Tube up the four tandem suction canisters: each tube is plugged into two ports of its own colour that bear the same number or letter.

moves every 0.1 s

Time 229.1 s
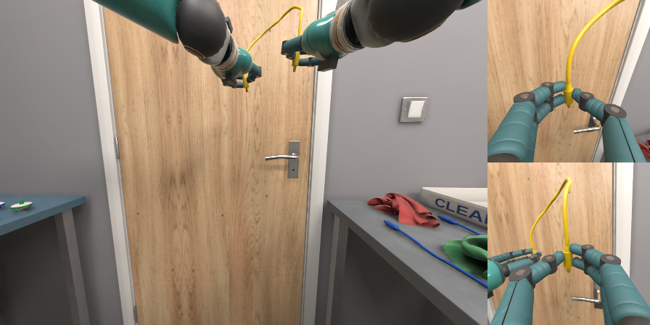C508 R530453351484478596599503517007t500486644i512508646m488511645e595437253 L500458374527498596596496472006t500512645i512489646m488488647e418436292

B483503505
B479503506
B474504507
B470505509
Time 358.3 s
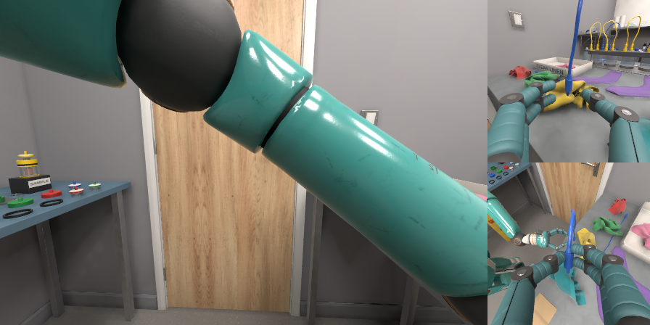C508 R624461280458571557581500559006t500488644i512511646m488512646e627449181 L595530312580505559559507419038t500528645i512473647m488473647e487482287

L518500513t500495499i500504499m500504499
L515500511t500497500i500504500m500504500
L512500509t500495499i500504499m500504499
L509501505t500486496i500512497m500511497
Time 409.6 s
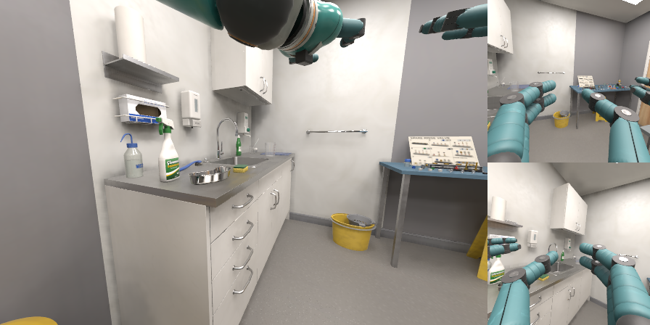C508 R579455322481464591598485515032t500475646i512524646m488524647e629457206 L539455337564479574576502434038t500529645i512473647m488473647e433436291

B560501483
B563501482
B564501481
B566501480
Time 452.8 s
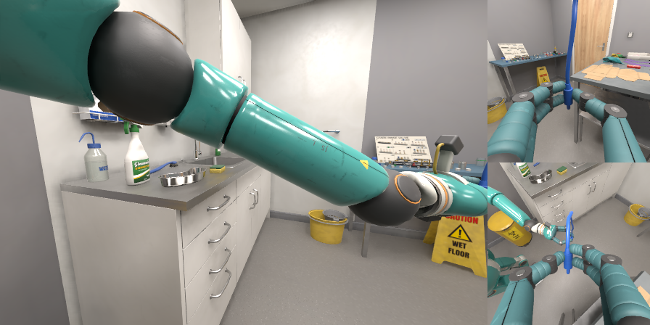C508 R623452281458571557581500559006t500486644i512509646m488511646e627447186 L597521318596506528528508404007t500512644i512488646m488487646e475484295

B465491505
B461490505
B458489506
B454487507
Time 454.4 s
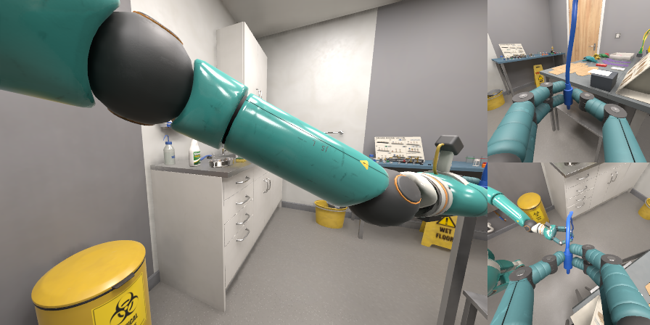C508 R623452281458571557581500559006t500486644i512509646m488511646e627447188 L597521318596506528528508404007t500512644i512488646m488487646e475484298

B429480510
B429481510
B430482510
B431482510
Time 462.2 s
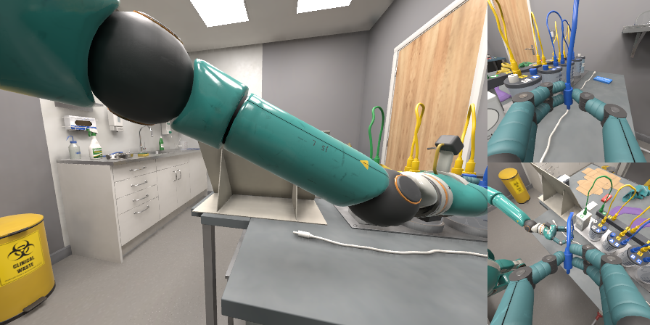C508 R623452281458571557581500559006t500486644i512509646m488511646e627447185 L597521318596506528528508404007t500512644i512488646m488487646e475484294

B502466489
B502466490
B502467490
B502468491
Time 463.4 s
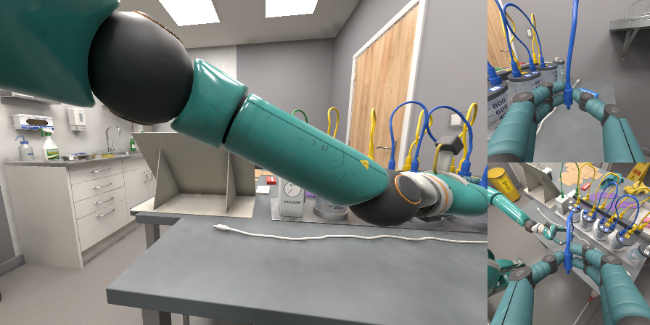C508 R623452281458571557581500559006t500486644i512509646m488511646e627447185 L597521318596506528528508404007t500512644i512488646m488487646e475484294

B501480494
B501482494
B501483495
B502485496
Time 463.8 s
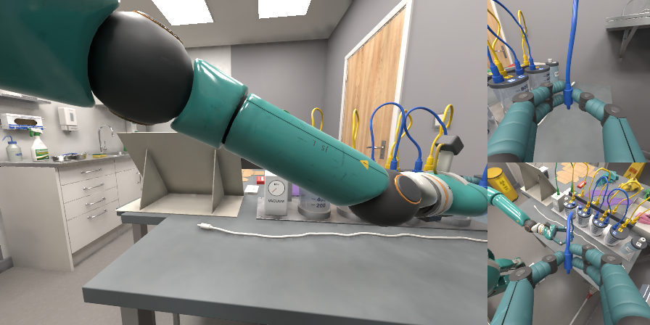C508 R623452281458571557581500559006t500486644i512509646m488511646e627447185 L597521318596506528528508404007t500512644i512488646m488487646e475484294

B501487496
B501488496
B501489497
B501491497
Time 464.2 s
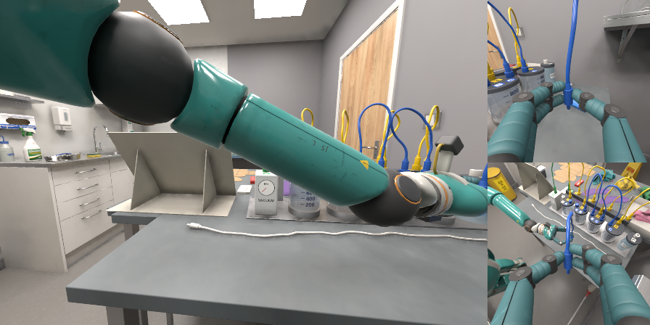C508 R623452281458571557581500559006t500486644i512509646m488511646e627447185 L597521318596506528528508404007t500512644i512488646m488487646e475484294

B500494498
B500495499
hold
B500499499
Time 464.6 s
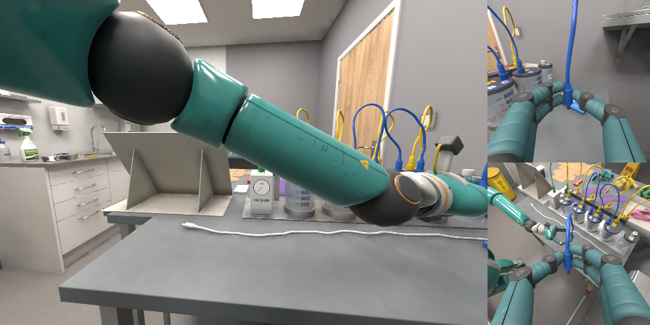C508 R623452281458571557581500559006t500486644i512509646m488511646e627447185 L597521318596506528528508404007t500512644i512488646m488487646e475484294

hold
hold
hold
hold
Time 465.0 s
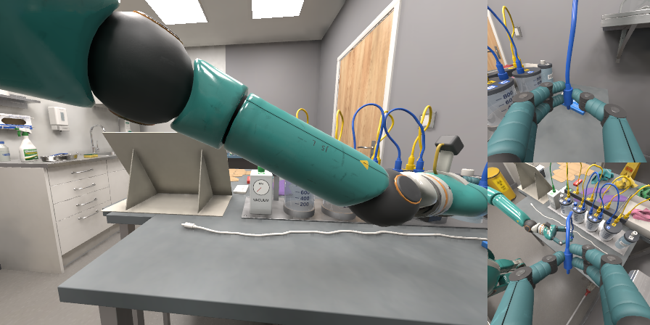C508 R623452281458571557581500559006t500486644i512509646m488511646e627447185 L597521318596506528528508404007t500512644i512488646m488487646e475484294

R499504504 L498499502500499500500
R497509510501501502500 L495498505
R494517519502502503500 L490497509500497500500
R492525528502504504500 L486495512500496500500
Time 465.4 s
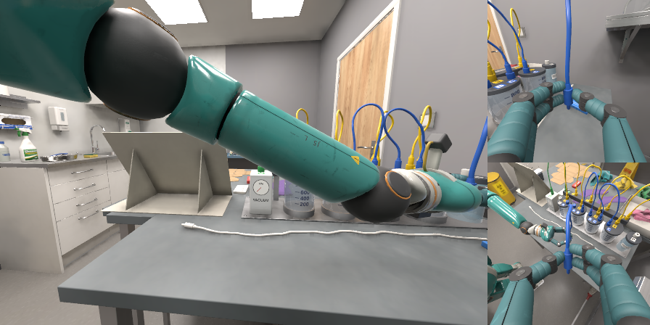C508 R621457287457568559582502557006t500486644i512509646m488511646e627447186 L594520320595506531531508405007t500512644i512488646m488487646e473483295

R490533536503505506500 L483493516500495500500
R489538541504506507500 L480492519500494500500
R488541544504507507500 L478491520500493500500
R487541544504508507500 L478491520500493500500
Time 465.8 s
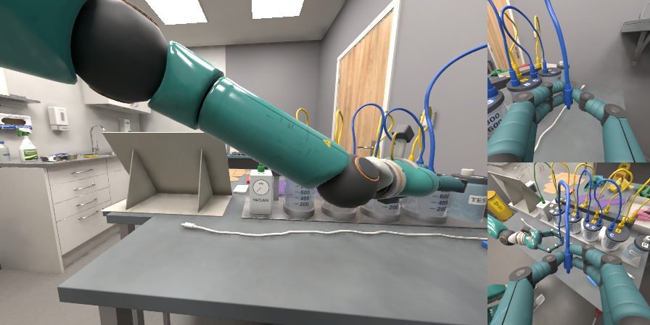C508 R616474306457561566587508549006t500486644i512509646m488511646e628448192 L585516329591506540540508409007t500512644i512488646m488487646e467478298

R487541544504509508500 L478491520500494500500
R487541544505509507500 L478491520501494499500
R488541544505510507500e500509531 L478492520501493500500
R488541543506511507500e499511531 L478492520500493500500
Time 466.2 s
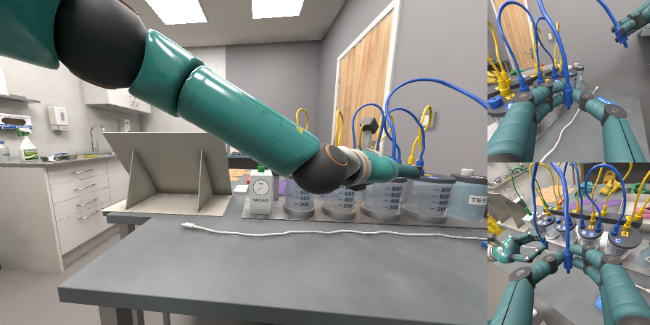C508 R610491325460551576591515538006t500486644i512509646m488511646e629452205 L575512338587505549548509413007t500512644i512488646m488487646e461473300

R490541537508513506500 L476490522500493500500
R492543529509514504500 L474490524500492500500
R493536520510514502500 L474488524500492499500
R491529514510513499500 L474490523500492500500
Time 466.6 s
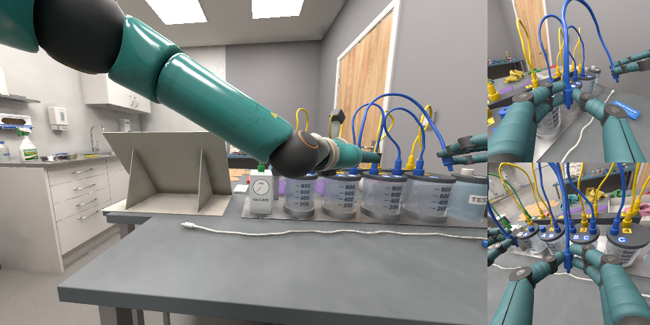C508 R607508337474539588596516521006t500487644i512509646m488511646e629460214 L564508348581505559558508419007t500512644i512488646m488487646e454468302

R481517520511510496500 L477491521500493500500
R469505530512506495500 L481492518501494500500
R463498537512503495500 L484495515500495500500
R460493541513502495500 L487495513500496500500
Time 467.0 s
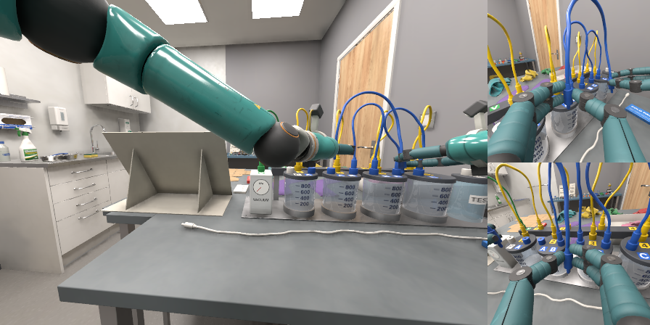C508 R594510351484524596599506515006t500487644i512509646m488511646e626466227 L556504356575505566565508425007t500512644i512488646m488487646e449465303

R459490541513502495500e479519542 L488495511500497500500
R458490541513502496500e475521542 L488495511500496500500
R460490539513503497500e472520541 L486494513500496500500
R463494536512504497500e470521538 L483495515500495500500
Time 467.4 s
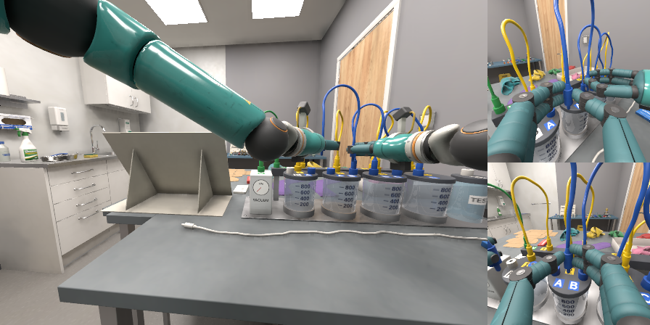C508 R576506368489506599599498511006t500487644i512509646m488511646e615474245 L549502361571505570569508428007t500512644i512488646m488487646e446463303

R471497529510504498500 L477491521501493499500
R479501520507503499500 L471487527501491499500
R489506510 L470488528500491500500
R497507503 L473488525500492500500
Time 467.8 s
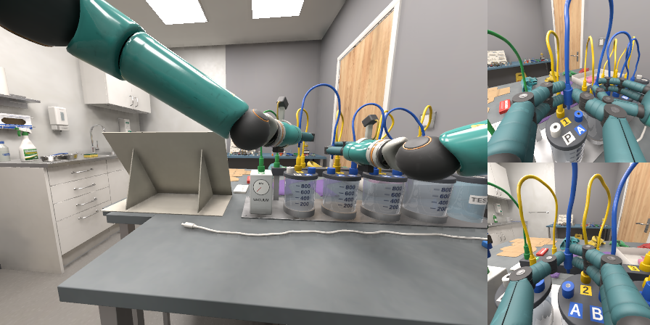C508 R568506376492498600600496508006t500487644i512509646m488511646e606481255 L537497373562504578578508438007t500512644i512488646m488487646e441460303

R501506500 L480492518500494500500
R501505499500500499500 L488496511500496500500
L495498505
R500501500500500500500
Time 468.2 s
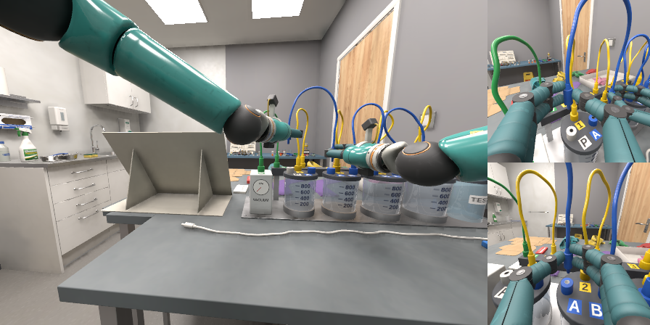C508 R569508376492498600600495507006t500487644i512509646m488511646e605483255 L532495377558504581581508442007t500512644i512488646m488487646e438459302

hold
hold
R499504500498500500500
R499509500497500500500
R499510500
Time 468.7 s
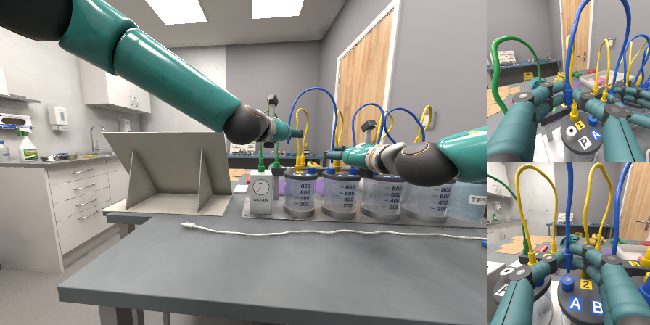C508 R568510376492500600600495508006t500487644i512509646m488511646e605483255 L532495377558504581581508442007t500512644i512488646m488487646e438459302

R500510500499500500500
R500509500
R500509500
R500509500
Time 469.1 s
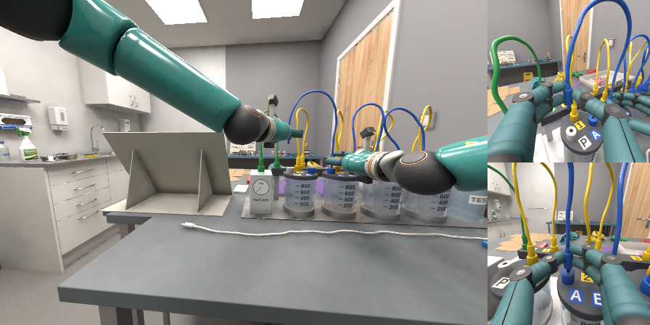C508 R568513376492500600600495508006t500487644i512509646m488511646e604485256 L533495377558504581581508442007t500512644i512488646m488487646e438459302

R500510500 L500500500
hold
hold
R500508500
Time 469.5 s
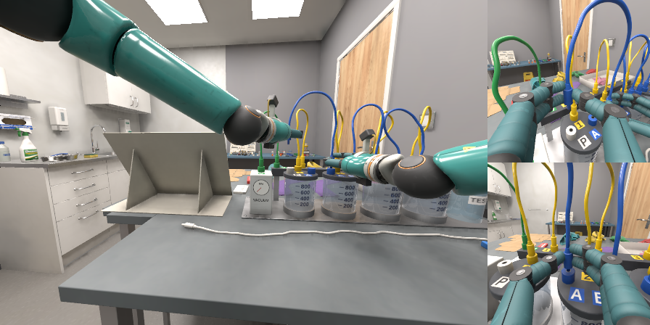C508 R568515376492500600600495508006t500487644i512509646m488511646e604487256 L533496377558504581581508442007t500512644i512488646m488487646e438459303

hold
hold
R500509500t500528483i500477487m500476487 L500499501
R500513500t500531481i500475486m500474486
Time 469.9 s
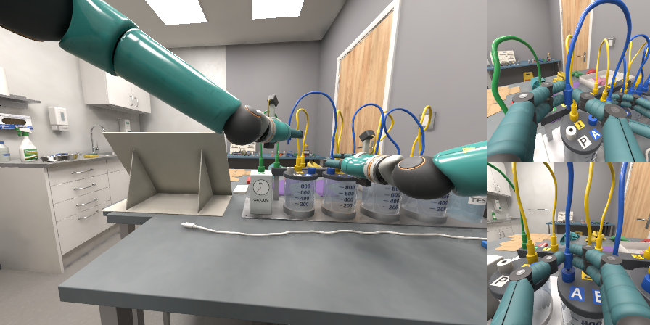C508 R568515376492499600600495508006t500487644i512509646m488511646e604487256 L533495377558504581581508442007t500512644i512488646m488487646e438459303

R501517500i500474486m500473486
R501520500
R500523500t500531480i500474485
R500525500
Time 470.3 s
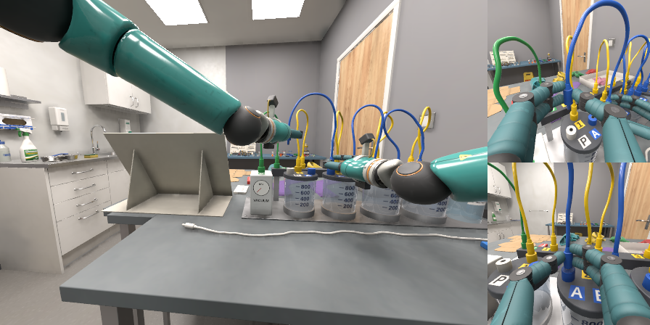C508 R568517377493498600600495507006t500487643i512509646m488511646e603489257 L532496377558504581581508442007t500512644i512488646m488487646e439459303

R501522500
R501520500
R500515500
R500509501
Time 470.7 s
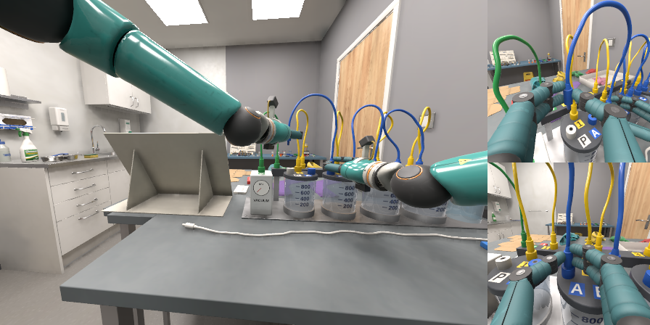C508 R569517376493498600600495507005t500488643i512509646m488511646e603490257 L532496377558504581581508442007t500512644i512488646m488487646e439459303

R500505501
R500502501
hold
R500502501
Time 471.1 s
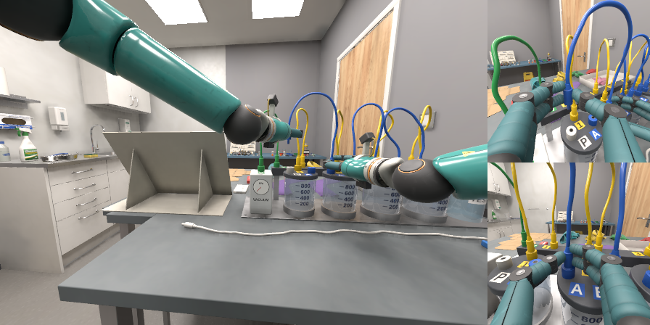C508 R568516376492500600600495508005t500487643i512509646m488511646e604488256 L532495377558504581581508442007t500512644i512488646m488487646e438458303

hold
hold
Rt500530482i500474486m500474486
Rt500521489i500483491m500482491
Rt500503498i500500498m500499498
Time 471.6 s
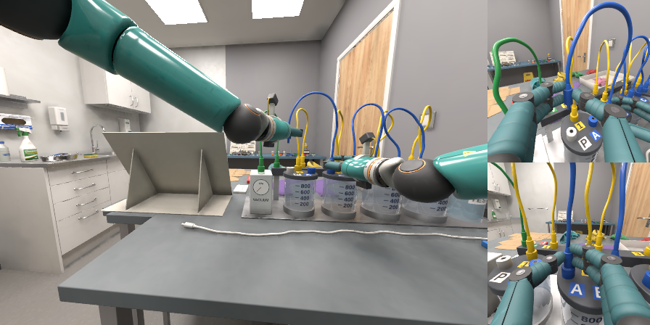C508 R568516376492500600600495508006t500487643i512509646m488511646e604488256 L532495377558503581581508442007t500512644i512488646m488487646e438458303

Rt500490502i500513500m500511500
Rt500487503i500515501m500512501
Rt500487503i500514502m500512501
Rt500494501i500506501m500505501
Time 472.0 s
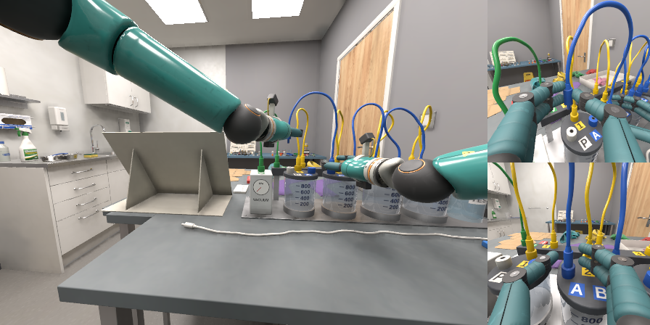C508 R568516376492500600600495508032t500475646i512524647m488524647e604488256 L532495377558504581581508442007t500512644i512488646m488487646e438458302

Rt500499500i500501500m500501500
R500501499
R501501497 L501503500
R501500493t500501500 L503504500
R502499487 L505506500
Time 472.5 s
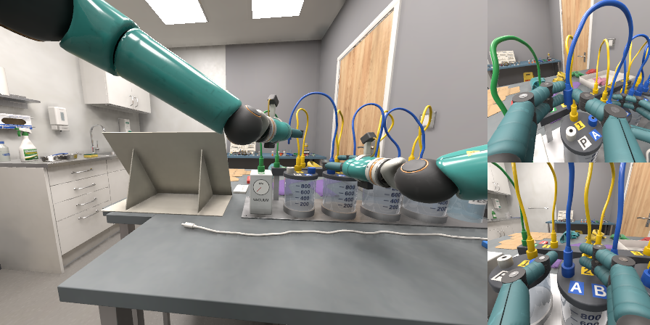C508 R568516374492500600600495508032t500475646i512524647m488524647e605487255 L533496377558504581581508442007t500512644i512488646m488487646e439459302

R504497481 L508510499
R516492476 L513520498
R528488474 L521526499500499501500
R529490480 L535518501
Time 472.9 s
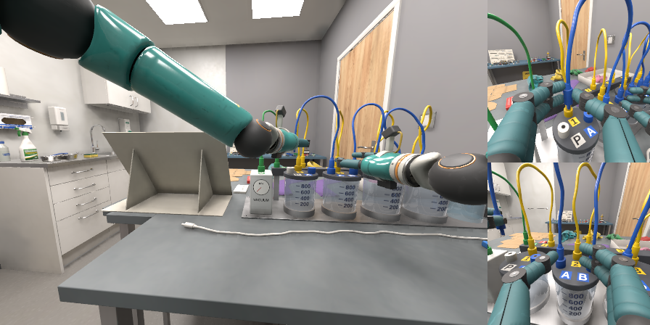C508 R575513365493501600600495507031t500475646i512524647m488524647e614483247 L539503377558504581581508442007t500512644i512488646m488487646e445465303

R522493487 L544507503500500500500
R516495492 L533507503
R514496494 L515512502
R509497496 L504511501
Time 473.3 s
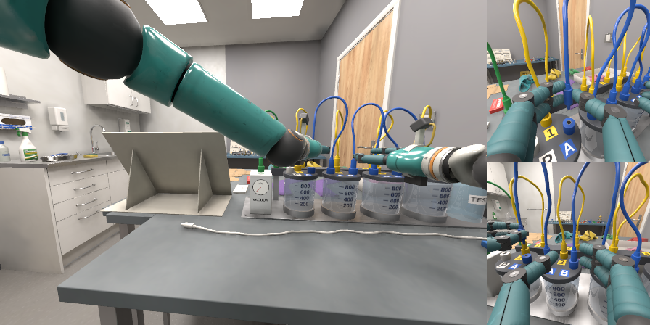C508 R583510360492501600600495508031t500475646i512524647m488524647e619480240 L552507378558504582581508442007t500512644i512488646m488487646e458471301

R505498498 L500507500
L500503500
L500502500
hold
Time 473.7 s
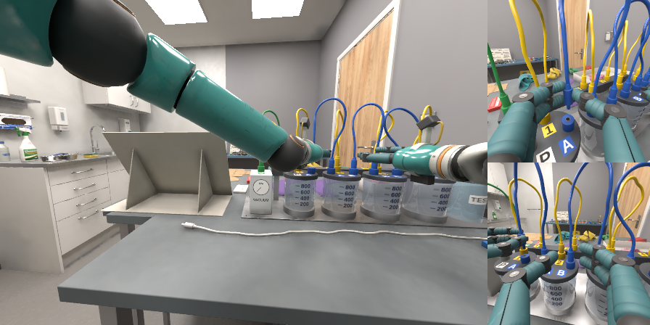C508 R585509360492501600600495508031t500475646i512524647m488524647e619480239 L552509378558504581581508442007t500512644i512488646m488487646e459473301

hold
hold
L499504500
L499507500
L499510499
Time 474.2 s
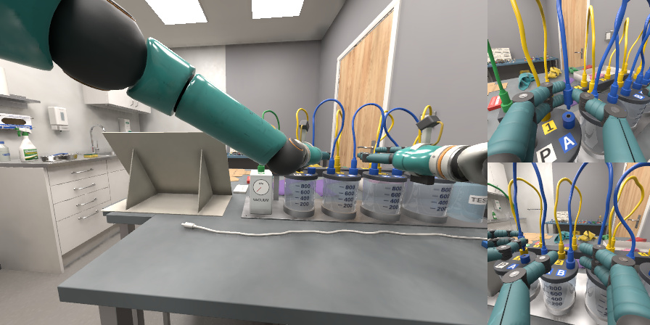C508 R585509360492501600600495508031t500475646i512524647m488524647e619480239 L552511378558504582581508442007t500512644i512488646m488487646e459474301

L500510499501501500500
L500510500
L500508500
L500507500
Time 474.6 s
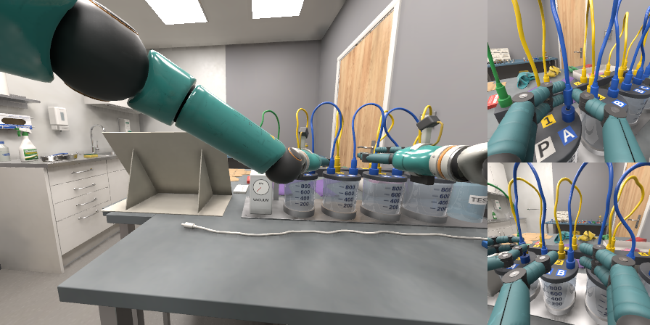C508 R585509360492501600600495508031t500475646i512524647m488524647e619480239 L552514378558503581581509442007t500512644i512488646m488487646e459477301

L500508500
L500509499
L501510499499500501500
L501509500
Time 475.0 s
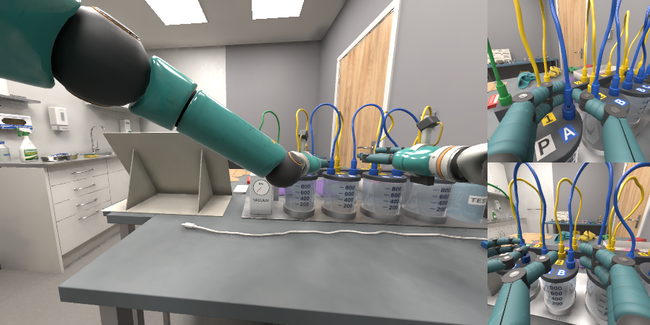C508 R585509360492501600600495508031t500475646i512524647m488524647e619480240 L552516378558503581581509442007t500512644i512488646m488487646e460478301

hold
hold
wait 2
L501509499t500471482i500524488m500525487
L501513499t500469480i500526487m500527486
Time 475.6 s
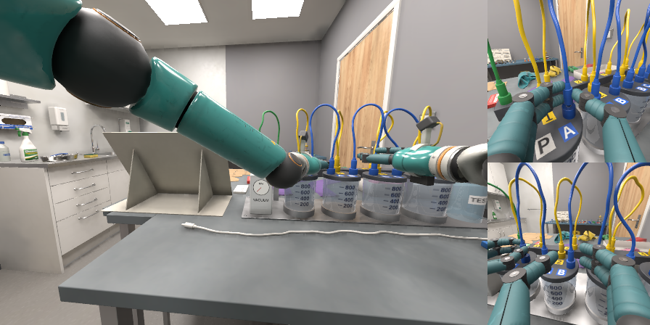C508 R585509360492501600600495508031t500475646i512524647m488524647e620480240 L552516378558502582581509442007t500512644i512488646m488488646e460479301

L501517499t500468479i500526486
L501521499
L501524499i500527486
L501525499
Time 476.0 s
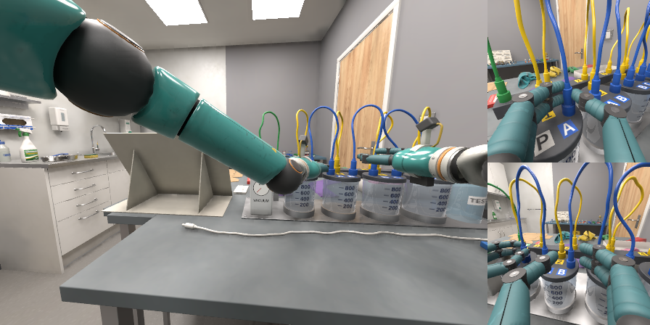C508 R585510360492501600600495508031t500475646i512524647m488524647e620480240 L552518379558501582581510443007t500511643i512487646m488487646e461482301

L501522499
L501521499
L501516499
L501511499
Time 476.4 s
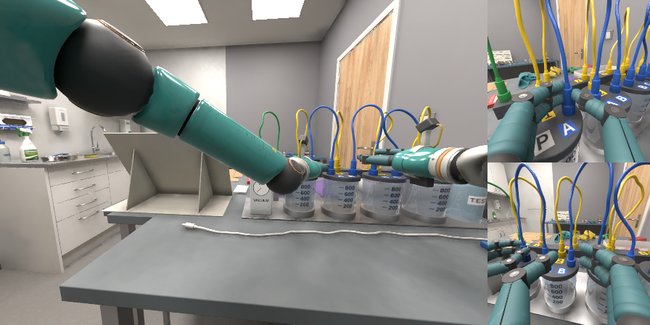C508 R585510360492501600600495508031t500475646i512524647m488524647e620480240 L552518379558501582581510443007t500511643i512487646m488487646e461482301

L501507499
L500504500
L500503500
hold
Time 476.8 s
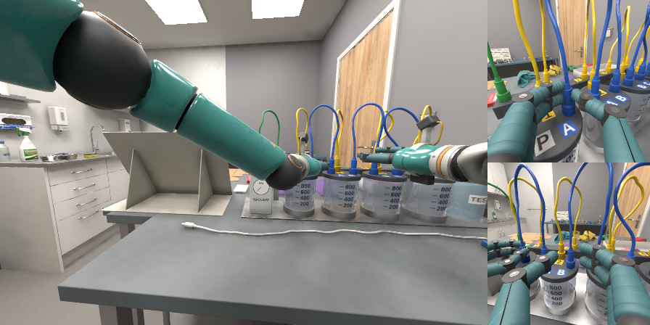C508 R585509360492501600600495508031t500475646i512524647m488524647e620480240 L552517378558503581581509442007t500511643i512487646m488487646e460479301

hold
hold
L501504500t500469480i500526486
Lt500478488i500518491m500519491
Lt500497498i500502498m500503498
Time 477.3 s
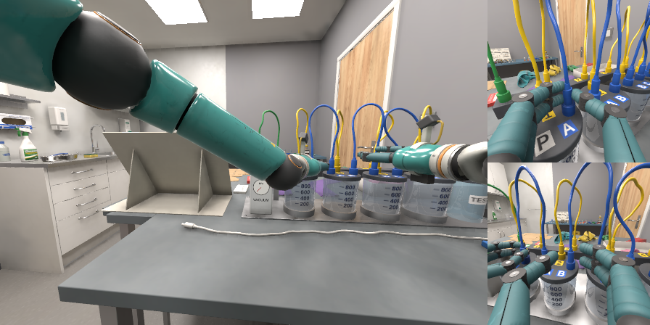C508 R585509360492500600600495508031t500475646i512524647m488524647e620479239 L552517378558503581581509442007t500511644i512487646m488487646e460479301

Lt500511501i500491500m500491500
Lt500514502i500489501m500489500
Lt500514502i500489501m500489500
Lt500506501i500494500m500495500
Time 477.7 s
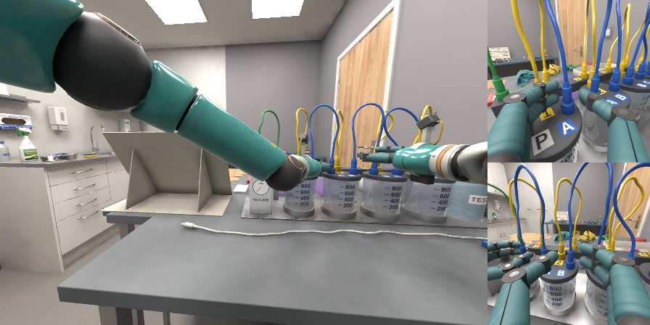C508 R585509360492500600600495508031t500475646i512524647m488524647e619480239 L552518378558504581581509442032t500525645i512476647m488476646e460480301

Li500499500
L499501499t500499500m500501500
L498501497
L496500495
